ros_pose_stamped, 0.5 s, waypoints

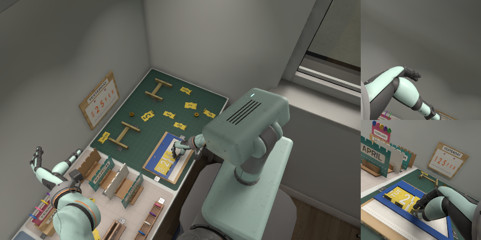R 317 -155 44, 11 35 -93, 99 -4 10, 0, tips 13 34 105, 20 45 106, 5 45 106. L 452 202 586, 44 -85 -28, -89 -45 -1, 81, tips 13 10 103, 18 -89 104, 3 -89 105. Base. Camera 38 335 1196, 26 -49 -83, -88 -47 0
right_pose: {position: {x: 0.3168, y: -0.1546, z: 0.0441}, orientation: {x: -0.701, y: -0.687, z: -0.167, w: 0.089}}
right_gripper: {position: 0.0000}
right_thumb: {thumb_x: 0.0127, thumb_y: 0.0340, thumb_z: 0.1049}
right_index: {index_x: 0.0204, index_y: 0.0448, index_z: 0.1058}
right_middle: {middle_x: 0.0049, middle_y: 0.0452, middle_z: 0.1060}
left_pose: {position: {x: 0.4522, y: 0.2022, z: 0.5864}, orientation: {x: 0.680, y: -0.421, z: 0.513, w: 0.310}}
left_gripper: {position: 0.0806}
left_thumb: {thumb_x: 0.0127, thumb_y: 0.0103, thumb_z: 0.1033}
left_index: {index_x: 0.0178, index_y: -0.0890, index_z: 0.1043}
left_middle: {middle_x: 0.0034, middle_y: -0.0895, middle_z: 0.1053}
base: {forward: 0.0000, left: 0.0000, turn_left: 0.000}

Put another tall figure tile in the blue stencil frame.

right_pose: {position: {x: 0.3217, y: -0.1491, z: 0.0388}, orientation: {x: -0.714, y: -0.674, z: -0.156, w: 0.106}}
right_gripper: {position: 0.0003}
right_thumb: {thumb_x: 0.0138, thumb_y: 0.0432, thumb_z: 0.1018}
right_index: {index_x: 0.0191, index_y: 0.0396, index_z: 0.1043}
right_middle: {middle_x: 0.0046, middle_y: 0.0399, middle_z: 0.1036}
left_pose: {position: {x: 0.4519, y: 0.2014, z: 0.5869}, orientation: {x: 0.682, y: -0.422, z: 0.512, w: 0.309}}
